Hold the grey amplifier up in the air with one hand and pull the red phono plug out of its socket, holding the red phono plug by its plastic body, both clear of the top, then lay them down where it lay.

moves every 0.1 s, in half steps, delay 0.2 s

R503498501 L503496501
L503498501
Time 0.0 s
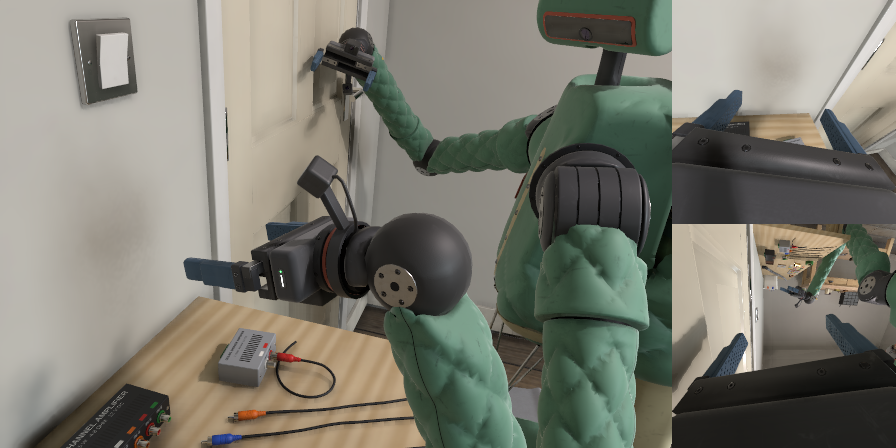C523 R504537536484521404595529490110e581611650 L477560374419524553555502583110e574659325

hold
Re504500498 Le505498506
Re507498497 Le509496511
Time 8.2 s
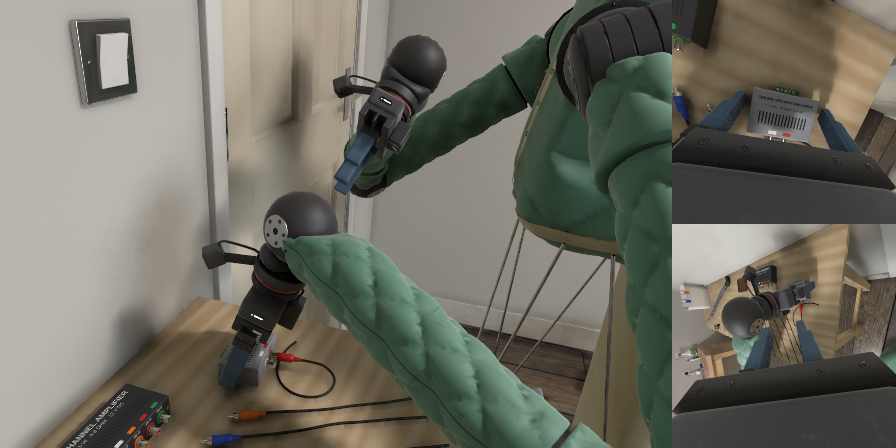C523 R506557419452569446502563578034e524594549 L475611392465593506517500599092e586594310

L503496501500500500490
L503496501500500500490
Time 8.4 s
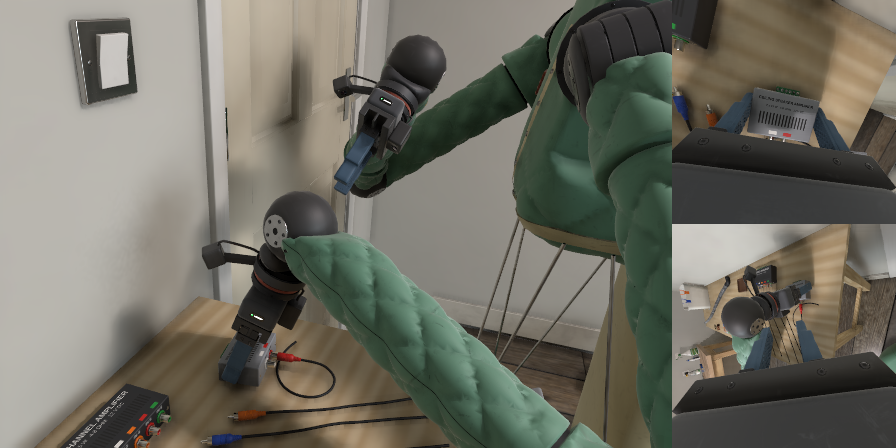C523 R506557419452569446502563578034e524594549 L475611392465593506517500599079e585594310

L503496501500500500490
hold
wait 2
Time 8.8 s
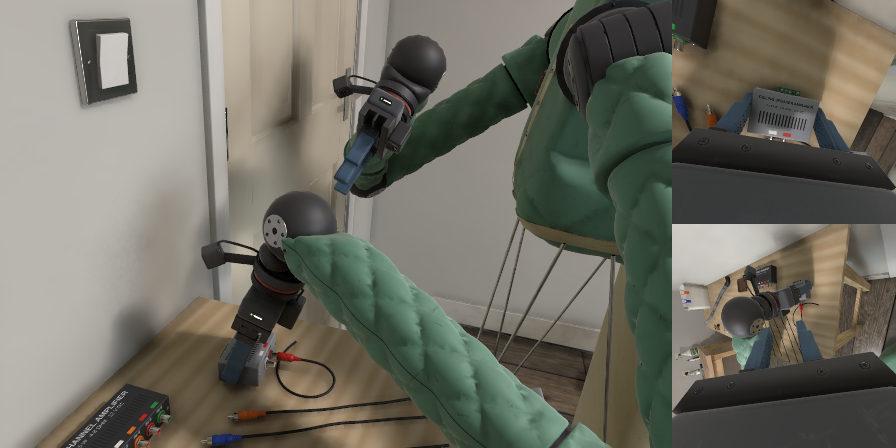C523 R506557419452569446502563578034e524594549 L475611392465593506517500599079e585594310

hold
hold
hold
L503494501
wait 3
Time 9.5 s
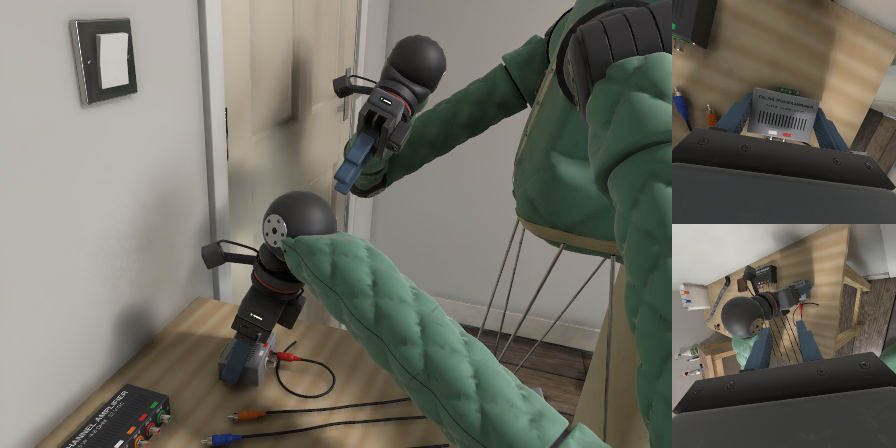C523 R506557419452569446502563578034e524594549 L475611392465593506517500599079e585594310

R494516487502500499500 L503468503504498498500
R487534473504502498500 L507438506508496498500
R482548462504502498500e507514477 L511422510518492496500
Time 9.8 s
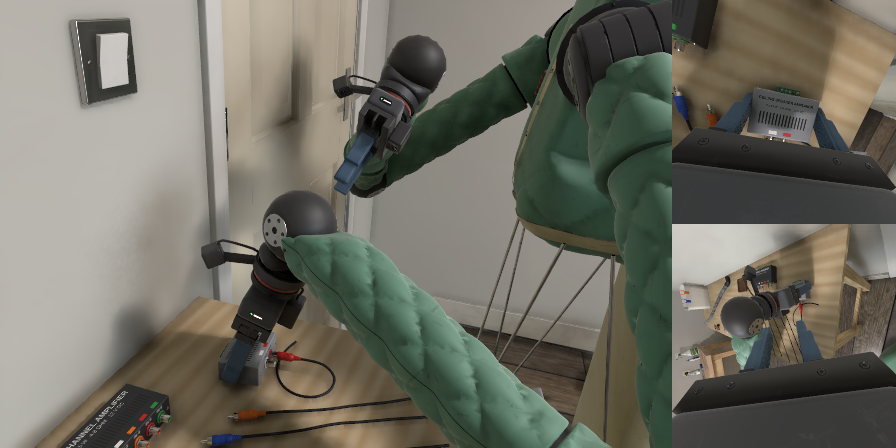C523 R506557419452569446502563578034e524594549 L475611392465593506517500599079e585594310

R483550459504500498500e510516473 L513422514525488493500
R486546465504500498500e507512477 L514432516529486491500
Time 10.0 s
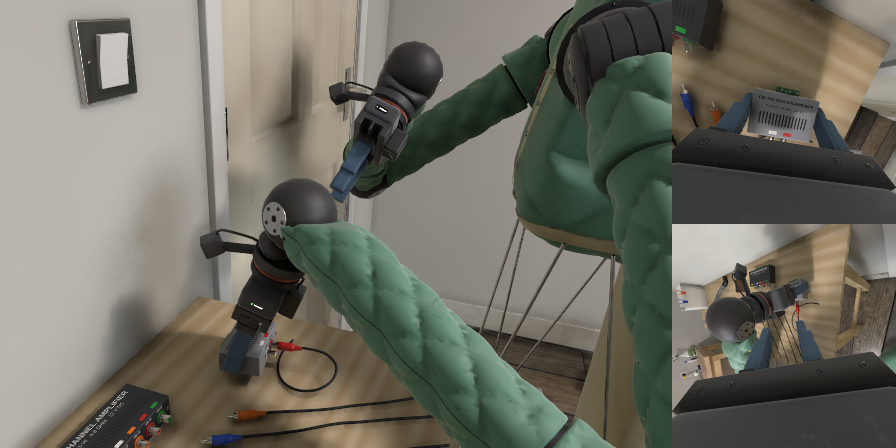C523 R504562416453570447503561579034e525595547 L476603393466593509515496599079e583594311

R487536473503500497500e504506480 L515446517531486490500
R490530478503500497500e503506483 L515458517531484490500
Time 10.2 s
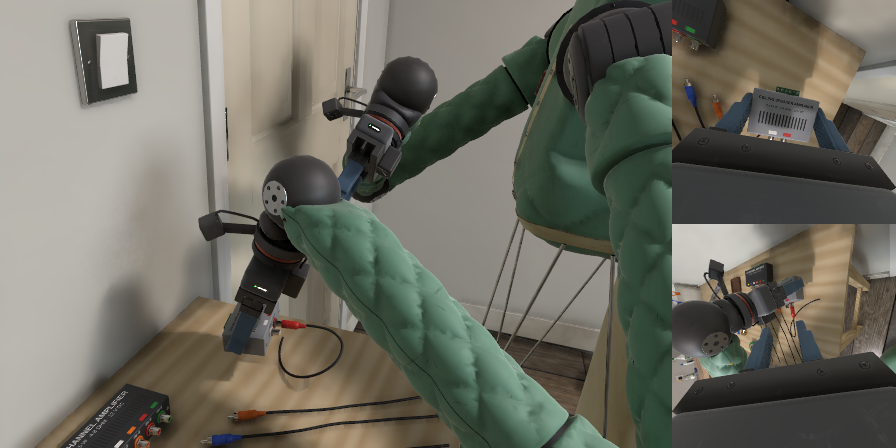C523 R502566412453571448503560580034e525596545 L476597394467593515511488599079e583595312

R493524481e503504483 L512464516529486491500
R495518485502500499500 L511470515525488493500
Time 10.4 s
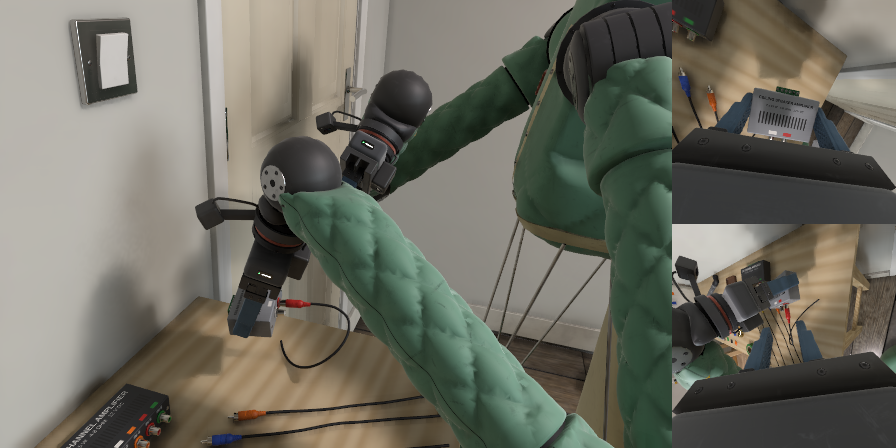C523 R500571408454573449504559581034e526597543 L478591396470592526504474596079e583601316

R497512488 L509480511519492493500
L505488506510494498500
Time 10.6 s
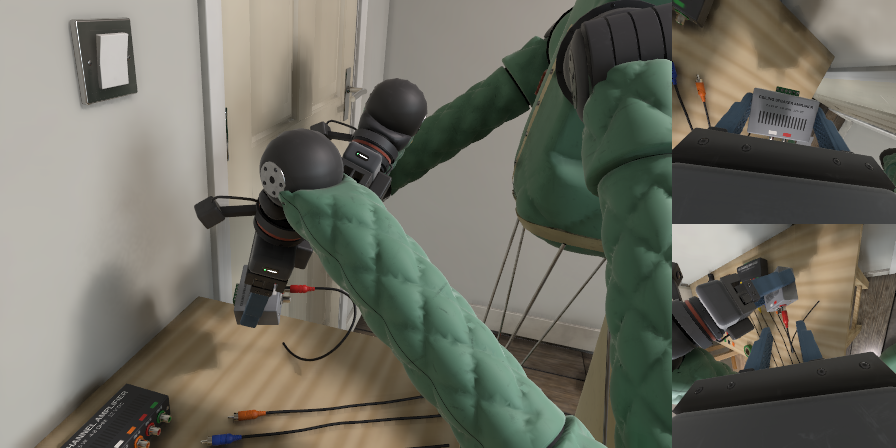C523 R499574406455574450505558581034e526597542 L479587398471590534498464593079e583604319

L503494503
L503496501500500500500
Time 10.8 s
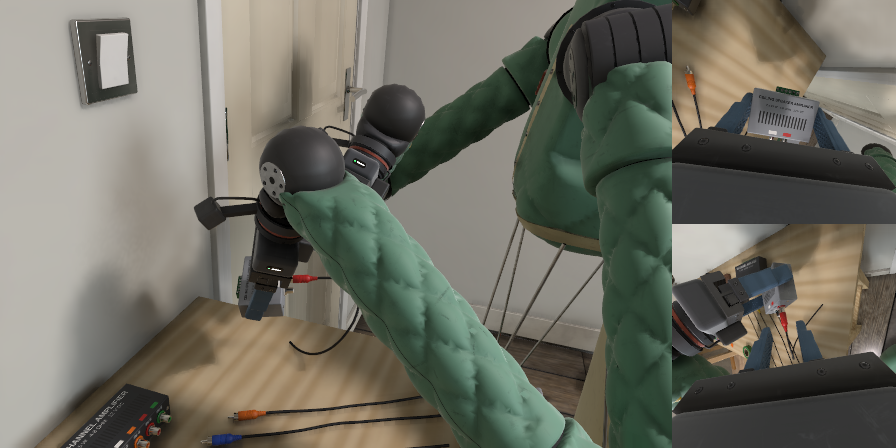C523 R498575405455574450505558581034e526597541 L480586398472588537495460591079e583605320

L503496501
hold
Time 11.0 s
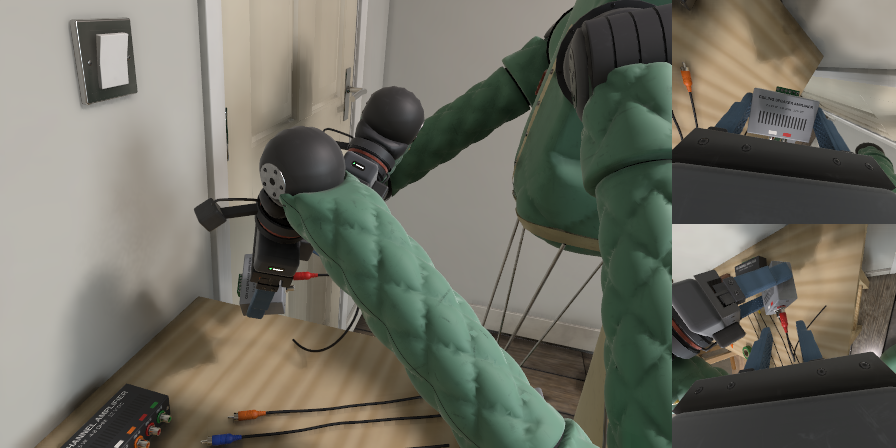C523 R498576405455574450505558581034e526597541 L480586399472588538494458591079e584606321

hold
hold
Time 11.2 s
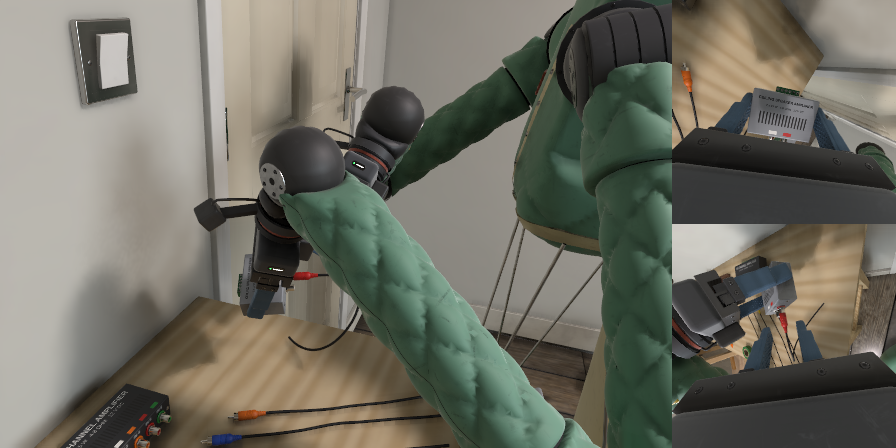C523 R498575405455574450505558581034e526597541 L480586399472588538494458591079e583606321

hold
R503496503
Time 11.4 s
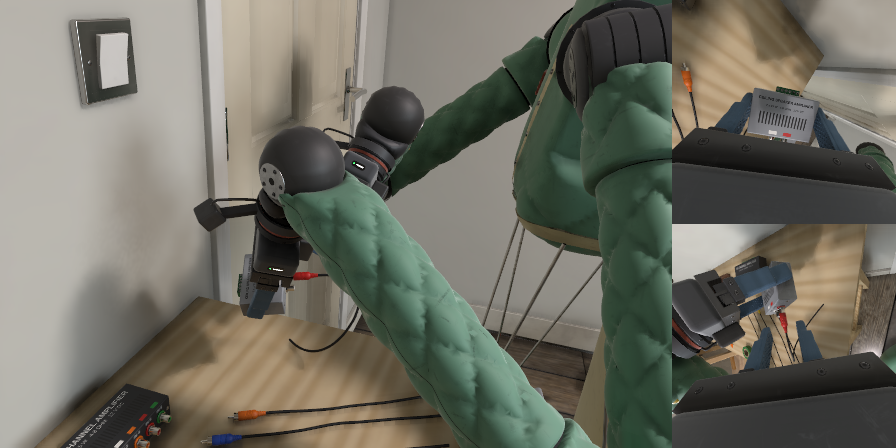C523 R498576405455574450505558581034e526597541 L480586399472588538494458591079e583606321

hold
hold
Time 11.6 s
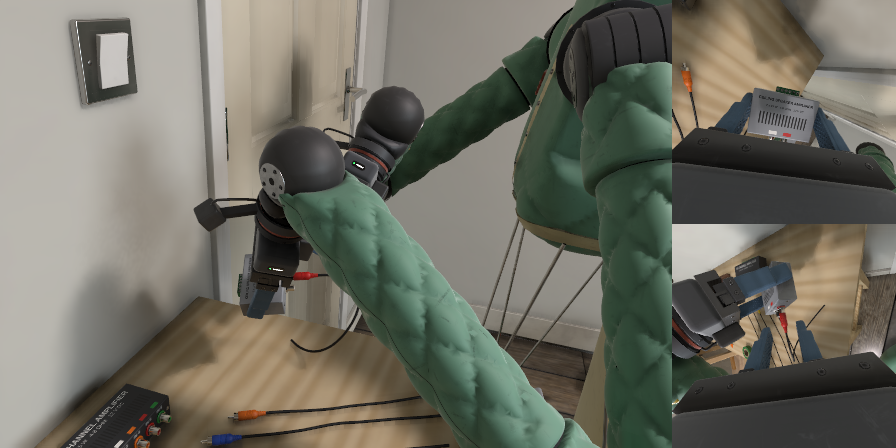C523 R498576405455574450505558581034e526597541 L480586399472588538494458591079e583606321

hold
R495508494
R487518486
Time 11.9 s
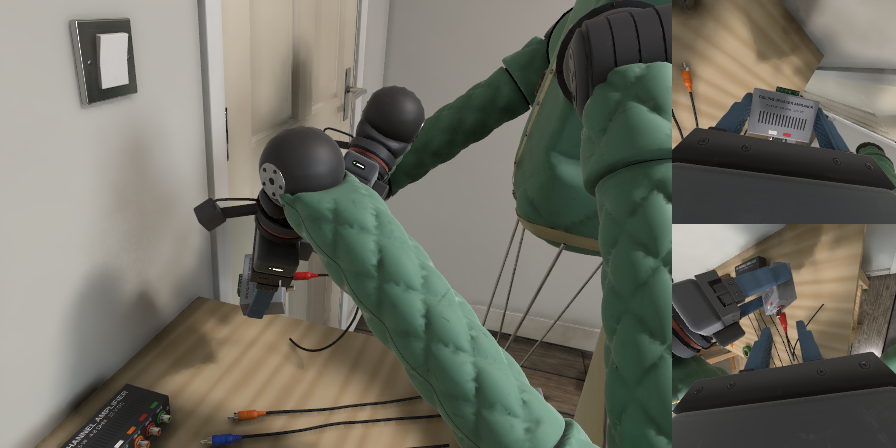C523 R498575405455574450505558581034e526597542 L480586399472588538494458591079e583606321

R483526482499500498500
R484528479e507510486
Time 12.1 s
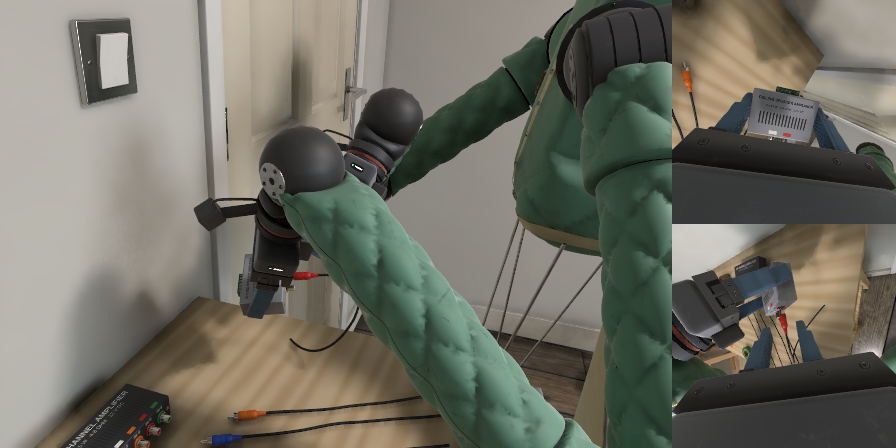C523 R497577404455574450505558581034e526597541 L480586399472588538494459591079e583606321

R488524484e507510486
R492516488e504506489
